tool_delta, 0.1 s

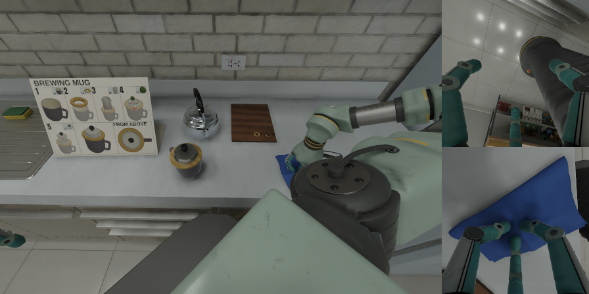R 291 558 375, 1 100 0, -80 1 -60, 19, tips 0 -18 147, 15 9 147, -15 9 146. L -385 322 25, 0 100 0, 64 0 77, 117, tips 0 67 147, 57 -33 147, -57 -33 147. Base. Head -44 48. Camera 575, 0 75 66, 100 0 0

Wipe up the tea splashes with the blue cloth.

R453547504499500500505t500499501i502503501m497502502 L501501500500500500501t500500500i500500500m500500500 B500500500
